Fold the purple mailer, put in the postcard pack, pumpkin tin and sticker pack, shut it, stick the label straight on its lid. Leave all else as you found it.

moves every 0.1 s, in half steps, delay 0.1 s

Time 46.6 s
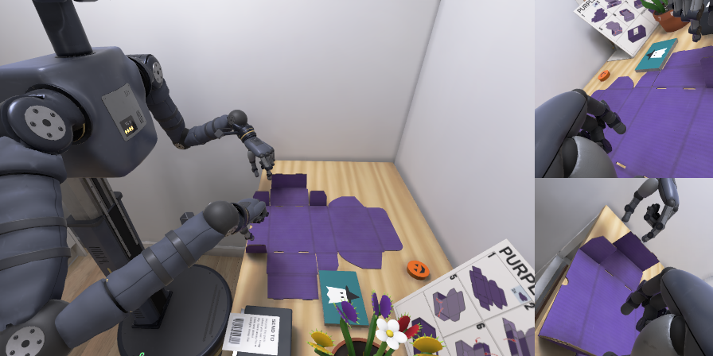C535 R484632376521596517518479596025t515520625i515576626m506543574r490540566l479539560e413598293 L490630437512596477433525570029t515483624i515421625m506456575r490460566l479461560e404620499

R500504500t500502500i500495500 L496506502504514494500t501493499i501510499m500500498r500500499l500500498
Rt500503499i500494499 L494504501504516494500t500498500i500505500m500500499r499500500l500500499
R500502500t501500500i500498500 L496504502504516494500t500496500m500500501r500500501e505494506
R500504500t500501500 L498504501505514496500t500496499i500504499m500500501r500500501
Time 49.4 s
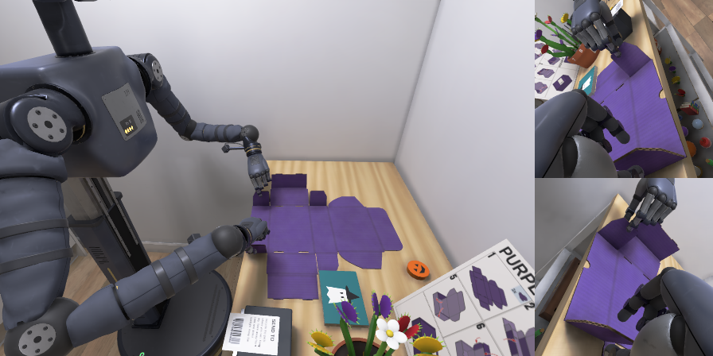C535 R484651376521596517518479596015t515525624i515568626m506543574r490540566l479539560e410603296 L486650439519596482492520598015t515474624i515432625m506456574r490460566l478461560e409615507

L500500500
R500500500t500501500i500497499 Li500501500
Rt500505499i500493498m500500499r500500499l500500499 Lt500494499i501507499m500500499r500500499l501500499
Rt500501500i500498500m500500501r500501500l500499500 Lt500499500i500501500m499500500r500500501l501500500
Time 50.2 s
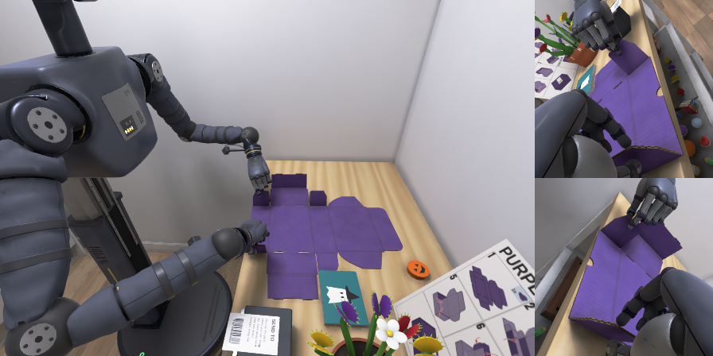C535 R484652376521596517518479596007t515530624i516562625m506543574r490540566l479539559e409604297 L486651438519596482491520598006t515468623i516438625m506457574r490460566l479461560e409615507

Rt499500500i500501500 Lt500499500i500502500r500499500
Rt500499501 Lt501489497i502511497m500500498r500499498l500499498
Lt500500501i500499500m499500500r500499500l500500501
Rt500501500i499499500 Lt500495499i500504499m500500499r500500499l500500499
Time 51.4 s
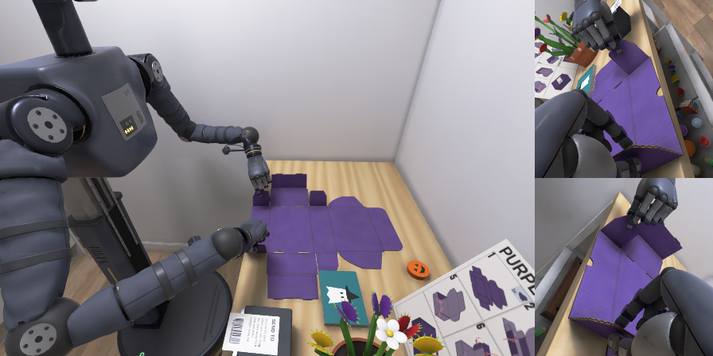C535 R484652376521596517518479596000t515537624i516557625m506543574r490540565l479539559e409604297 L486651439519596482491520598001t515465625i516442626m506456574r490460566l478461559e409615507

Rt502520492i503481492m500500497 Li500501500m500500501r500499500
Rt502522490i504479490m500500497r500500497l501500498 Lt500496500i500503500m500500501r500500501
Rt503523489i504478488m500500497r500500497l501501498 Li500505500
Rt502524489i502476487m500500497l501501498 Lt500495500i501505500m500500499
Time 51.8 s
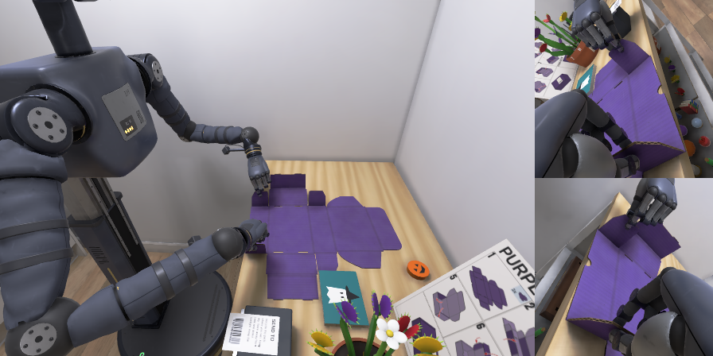C535 R484652376521596517518479596000t516541622i519553624m506543569r490540561l479539556e409604297 L486651439519596482491520598000t515461624i516444625m506457575r490460566l478461559e409615507

Rm500500497r500500497l500500498 Lt500498499i500502499r500500499
Rt504525488i505477488m500500497l500500498 Lt502486495i503514494m500500497r500500498l500500499
Rm500500497r499501498 Lt503475488i505524487m500500497r500500497l501500497
Lt504471485i506528484m500500497r500500497
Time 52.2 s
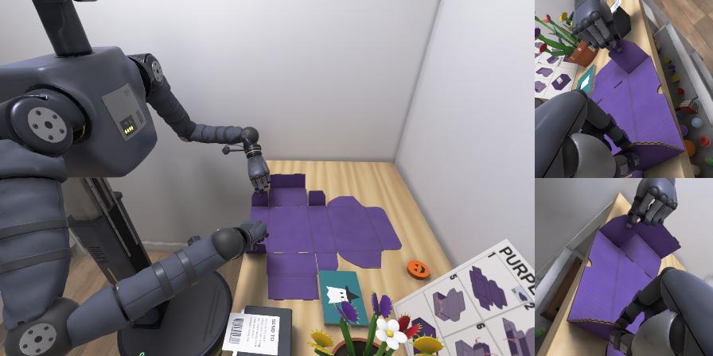C535 R484652376521596517518479596000t515541623i517553624m506544566r491540558l479540553e409604297 L486651439519596482491520598000t515459624i517447625m506456573r490460565l478461559e409615507

Rm500501498r500501499l500501499 Li505527485m500500497r500500497l501499497
Lt504471486m500500497r500500497
Lm500500497r500500497l500500498
Rt504524488m500501499r499501499l500501499 Lm500500497r500500497l500500498
hold
Lm500500497r500499497l500499498
hold
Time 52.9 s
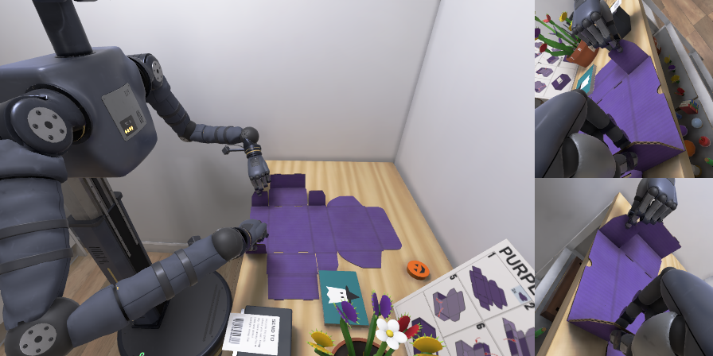C535 R484652376521596517518479596000t515541623i517553624m506546563r490542556l478542551e409604297 L486651438519596482491520598000t515458624i517447625m506456566r490460559l479459553e409615507

L501498502m500500497l500499498
Lm500499498r499499499
hold
hold
R502500514 L496500506500498500500t505472485m500500499r500499499
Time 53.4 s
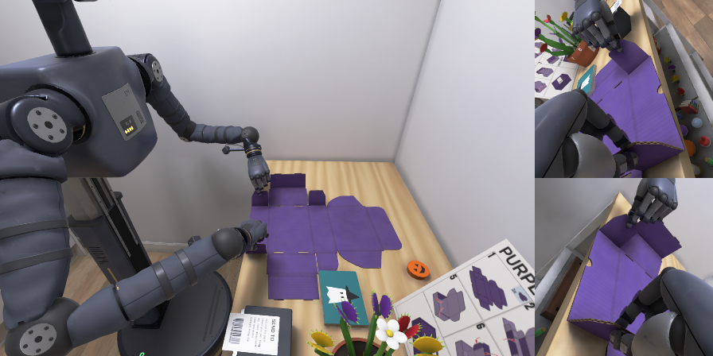C535 R484652376521596517518479596000t515542623i517553624m506546563r490542556l478542551e409604297 L487651439519596482491520598000t515458624i517447625m506455563r490458557l478458551e409615507

R502498530498496501500 L493500514
R502500539 L495500524500498500500
R503502540500498500500 L499500531500498500500
R503502542 L501500532
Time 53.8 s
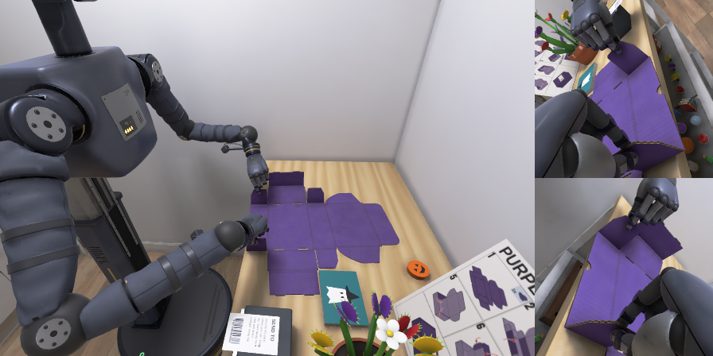C535 R484651382521596517516480597000t515542622i517554624m506546563r490542556l478542551e412605299 L486651442520596482490521597000t515458623i517447625m506455563r490458556l478458551e407614509

R504502538 L500500530
R502502525 L501500532
L500500530500498500500
L500500520
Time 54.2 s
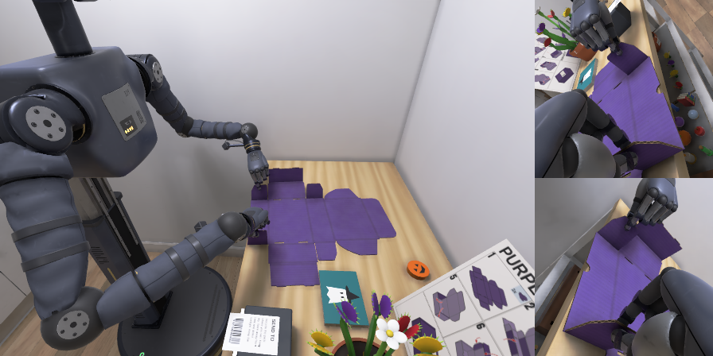C535 R485651388521596517516479597000t515542622i516554624m506546563r490542556l478542551e415608304 L486651449520596482490521597000t515458623i517447625m506455563r490458556l478458551e405612512

Rt505523489i505475487r500501499
hold
hold
Rt502512495i502487494 Lt503485494i503514494
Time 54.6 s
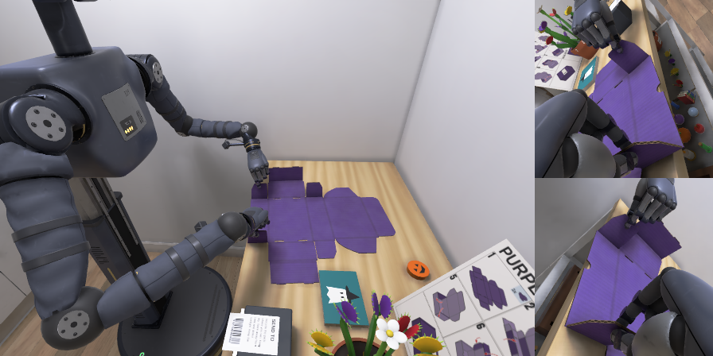C535 R485651388521596517516479597000t515542622i517554624m506546563r490543556l478542551e415608304 L486651451520596482489521597000t515458623i517447625m506455563r490458556l478458551e404612513

Rt500501500i499500500r500499500 Lt499500500i500501500
Rt500499500i500502500 Lt500501500i499499500
Rt500498500i500503500 Lt499502500i499498500
Rt500498500 Lt500503499i499497499
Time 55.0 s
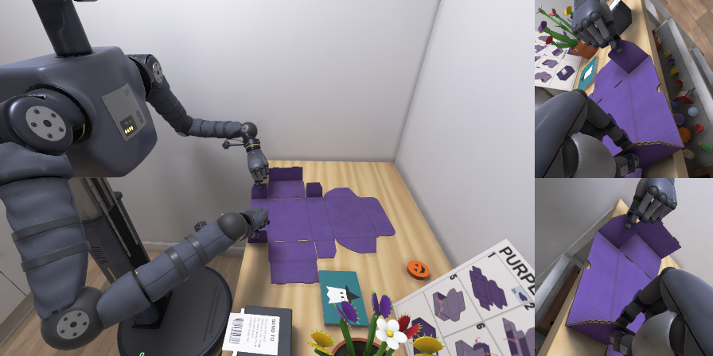C535 R485651388521596517516479597000t515540623i516556624m506546563r490542556l478542551e415608304 L486651451520596482489521597000t515461624i516445625m506455563r490458556l478458551e404612513

Lt500505500i499494500m500500502r500501502l500501501
Lt500506500i499494500m500503504r500503503l500501504
Lm500501507r500501506l500501503
R500490500t500494500i499504500m500500502r500500503l500499501 L500490500t500505500i499496500m500500504r500501504l501501505
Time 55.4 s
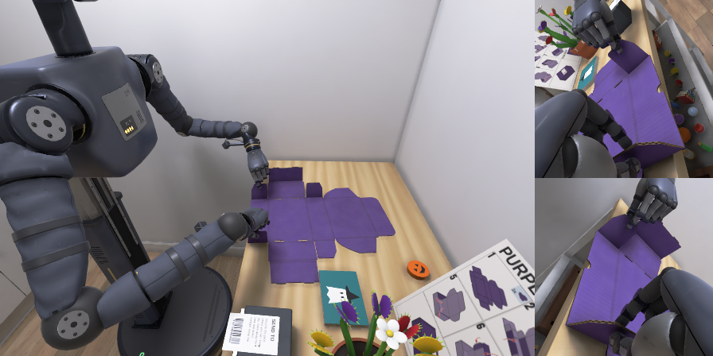C535 R485652388521596517516479597000t515539623i516557624m506546563r490542556l478542551e414608304 L486651451520596482489521597003t515466624i516440625m506457566r490460559l478460554e404612513

R500476500t501492501i499505501m500498507r500499503l501498505 L500474500m500500503r500500503l501501504
R500464500t501490501i499508501m500499505r500499507 L500462500t500505500i499495500m500500502r500500502l501501504
R500460500t500493501i499506501m500497505l500499503 L500458500m500500502r500500502l500500502
R500462500t500493501i500507500m500499504r500500504l500500502 L502458499t500506500i500494500m500500502r500500502l500500502
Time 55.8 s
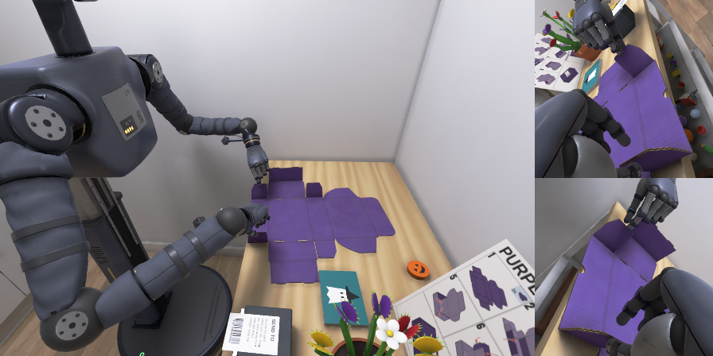C535 R485646388521596517516479597009t515530624i515564625m507544568r490540561l479540555e415607303 L486645451520596482489521597011t515472624i515435625m507457570r490460563l479461558e405610515

R501466497501502502500m500499504r500500502l500500502e504498498 L504460498499498503500m500500502r500500502l500500501
R505474496502510504500t500495500i500504500r500500502 L510470493499490507500t500505500i500495500m500500502r500500502
R508486492503522507500t500497500m500501502r500500502l500500502 L518482486495482513500m500500502
R510496489504530509500t500497500i500503500 L522492481493476518500t501505500i500495500m500500502
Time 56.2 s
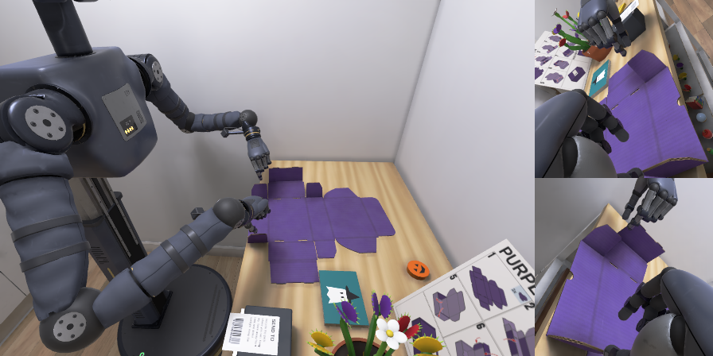C535 R485640387520597517521479596018t515524624i515570625m507543573r490540565l478540557e416607302 L487638450518597482483521596019t514477624i515429625m507457573r490460566l479461560e408609516

R514502487505534511500 L526500480492472521500
R516504486505536511500t500497500i500503500l501500501 L530502480492470521500t500505500i500495500
R514504487505536511500t500498500 L530502480492468521500
R514504487505536511500t500497500i499502500 L530502478492468521500t500505500i500496500e517518464
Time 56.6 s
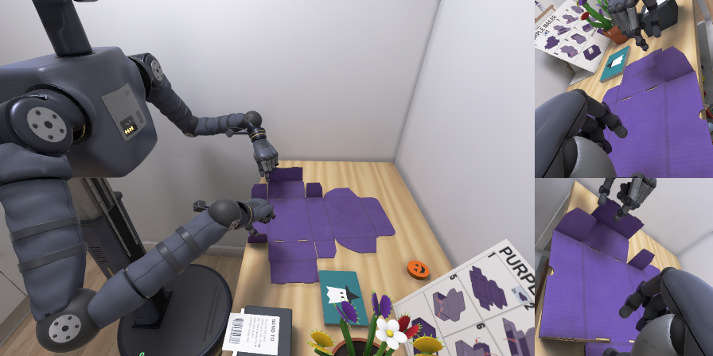C535 R488640385516597516546478586023t515521624i515573625m507544574r490540566l479540559e413609304 L493638445507597479461522589027t515482624i515424625m507457574r490460566l479461560e412612511

R513504485505538511500 L530502478492468521500
R515504485505538511500t500497500i500502500 L530502478492468521500t500505500i500495500
R515506485505536511500t500498500 L528502479492470521500
R510504489504528509500 L529502481492470521500t500505500i500495500
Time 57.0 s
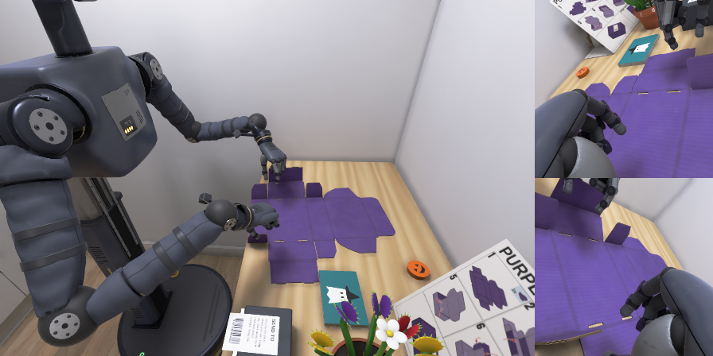C535 R491641382512598516569480570026t515518624i515575625m507544574r490540566l479540559e409612307 L499638440497596473438519576035t515487624i515419625m507457574r490460566l479461560e416615504

L529502481492468521500
R500500500500504500500 L528500479492468521500t500505500i500495500
L528502479490468522500
R500500500500500500500 L529504481492470521500t500505500i500496500
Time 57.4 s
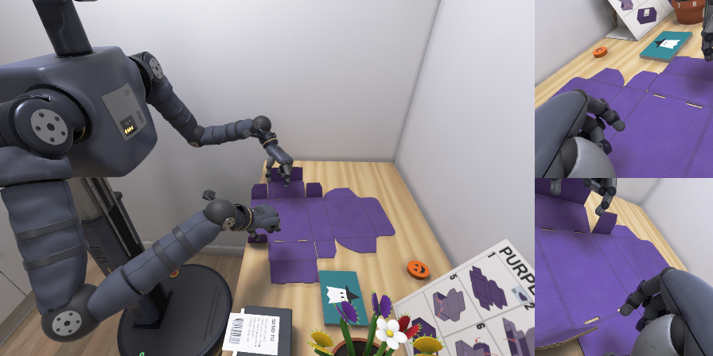C535 R492642381511598516576481562027t515517624i515576625m507544574r490540566l479540559e407614309 L504638436488593465420512558042t515492624i515413625m507457574r490460566l479461560e420618497

L527508481491470519500
L522526481494476516500t500503500i500497500
L514552483496484511500
L506578484498492505500i500499500
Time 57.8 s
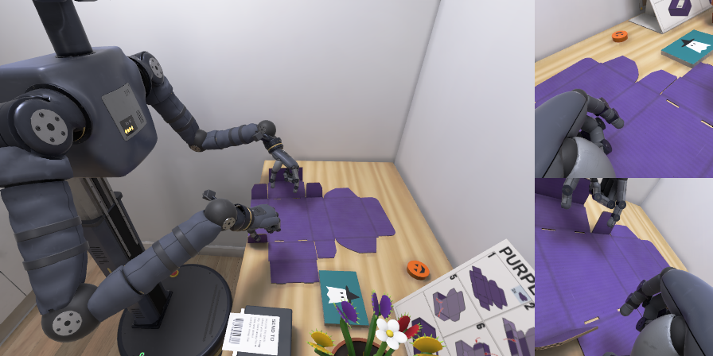C535 R492642381511598516576481562027t515517624i515576625m507544574r490540566l479540559e407614310 L510642432483589457409503541048t515496624i515410625m507457574r490460566l479461560e423619490

L502598486499496503500
L500590489
L498564496
L500542500
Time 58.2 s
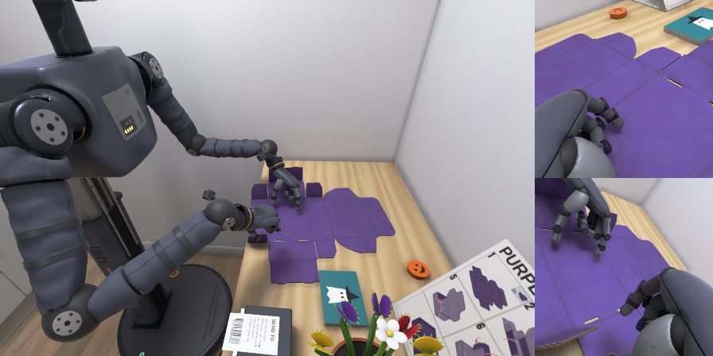C535 R492642381511598516576481562027t515517624i515576625m507544574r490540566l479540559e407614310 L510661429482588456408501539049t515497624i515409625m507457574r490460566l479461560e421621485

L500534500
L496532500502500499500
L492532497t497498501
hold
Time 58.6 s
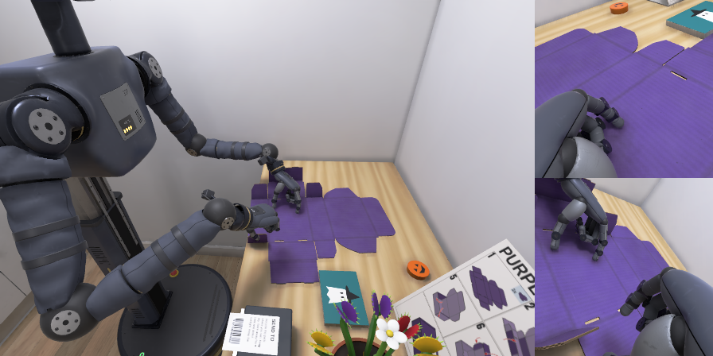C535 R492641381511598516576481562027t515517624i515576625m507544574r490540566l479540559e407614310 L511663430483588456408502539051t519499624i516409625m507457574r490460566l479461560e422621484

Lt494497501
Lt493496501
Lt492496500
Lt491495500
R506502499 Lt490495500i498499500
hold
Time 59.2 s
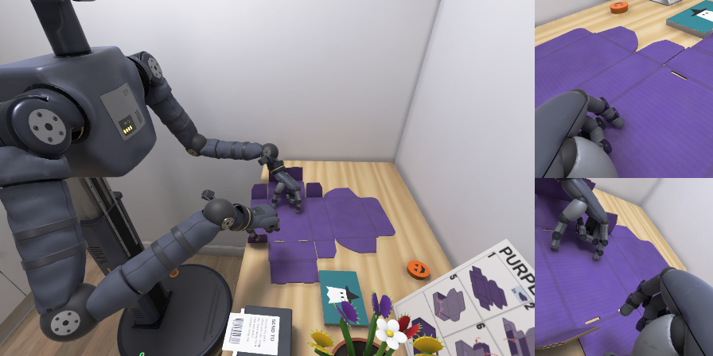C535 R492641381511598516576481562027t515517624i515576625m507544574r490540566l479540559e407614310 L511663430483588456408501539051t519499624i516409625m507457574r490460566l479461560e422621484

R506502499 Lt489494500
Lt489494500
L492532497t488493500
Ri500501500 Li499500501
Rt500497501i499505501 Lt488493500
Rt500488501i499514501 Lt487492500
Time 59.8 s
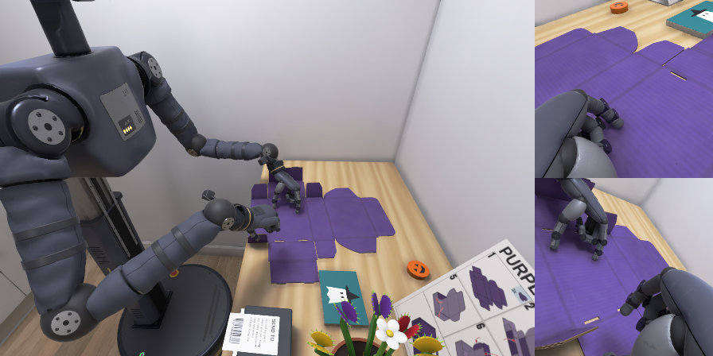C535 R492641381511598516576481562028t515517624i515576625m507544574r490540566l479540559e408614310 L511663429483588456408501538051t518499624i514410626m507457574r490460566l479461560e422621484

Rt500478501i500523500 Li500499500
Rt501476498i501522498 Lt486492499
Rt501483497i501515497 Lt486491499i500499499
hold
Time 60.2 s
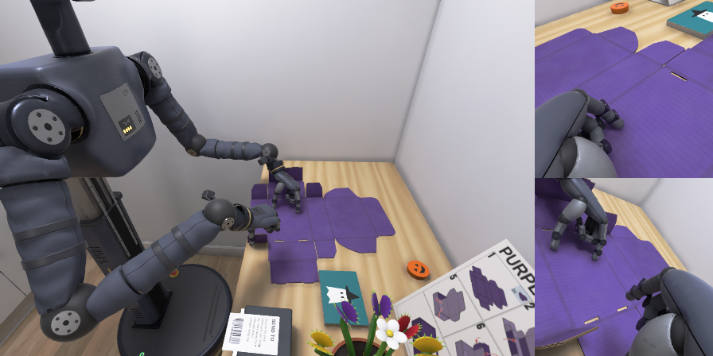C535 R492641381511598516576481562065t515493625i515602625m507544574r490540566l479540559e408614310 L511663429483588456408501538051t517499624i514410626m507457574r490460566l479461560e422621484

hold
Lt485490499
Rt500508501i500496501 Li501499500
Rt500515501i500489502
R506506499t500515498i500489501 Li501500500
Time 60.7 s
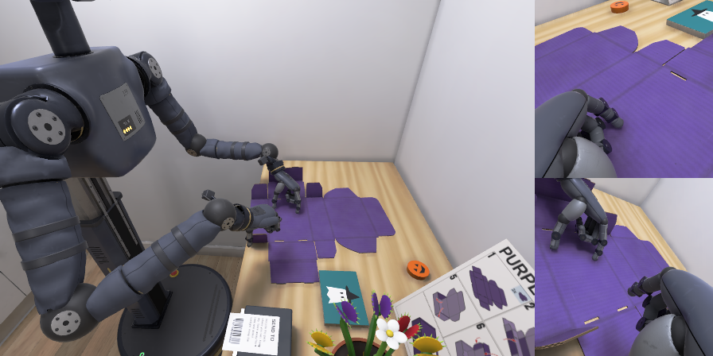C535 R492641381511598516576481562069t516490624i515604624m507544574r490540566l479540559e408614310 L511663429483588456408501538051t517498624i515409625m507457574r490460566l479461560e422621484

Rt500512492i500487495
R504506500500498500500t500512485i500489491 Lt485489499
R504506498t500510485i501487483 Lt486489499
Rt500505491i501490487
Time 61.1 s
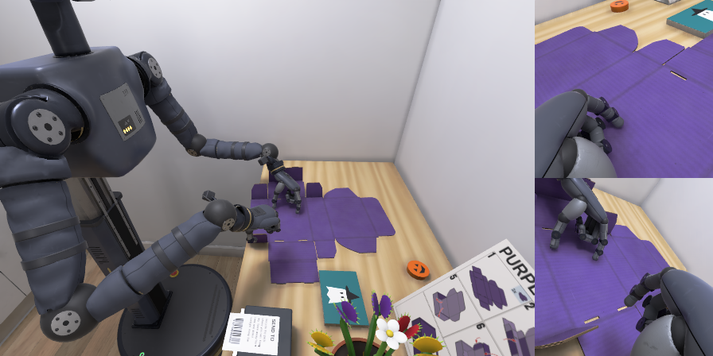C535 R492642380511598516576481563040t516510616i515586621m507544574r490540566l479540559e407614310 L511663429482588456408500538051t517498624i515408625m507457574r490460566l479461560e422621484

R506506499t500504496i500497493 Li500501500
R506506499501498502500t500501500i499500500 Li500501501
R504506500t501507498i501495498m500500499r500500498l500500499 Li500502501
R504506500t500502499i500499499m499500500r500499500l500499500 Lt486488500
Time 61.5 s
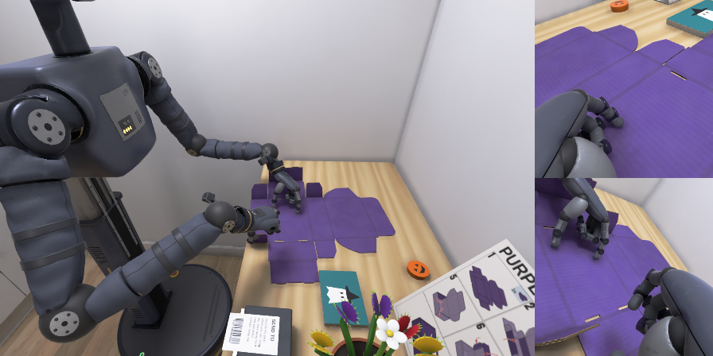C535 R492643380511598516575481563029t516517607i516578609m507544574r490540566l479540559e407614309 L511663429482588456408500538051t517498624i515408625m507457574r490460566l479461560e422621484

R504506500t501505499i501496498m500500498r500500498l500500499
R505506498t500498500i500502500m500500501r500500501l500500501
R505506498 Lt491492500i500501500
R505506498500498500500 Lt496491500i500505500m500500499r500500499l500500499
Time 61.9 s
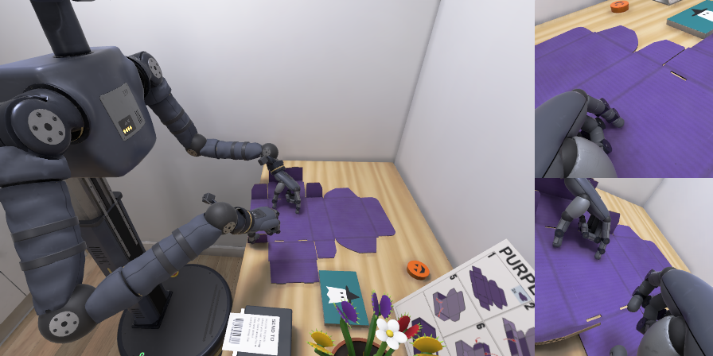C535 R492643380511598516575481564024t517521606i517575607m506544573r490540565l479539559e407614309 L511663429482588456408500538051t517498625i515409626m507457574r490460566l479461560e422621484

R504506500 Lt498487500i500510500m500500497r500500497l500500497
R504506500t500499500 Lt498484500i500513500l501500497
R504506500 Lt497485500i499511500m500500497r500500497
R504506498 Lt496488500i499508500m500500497r500500497l501499498
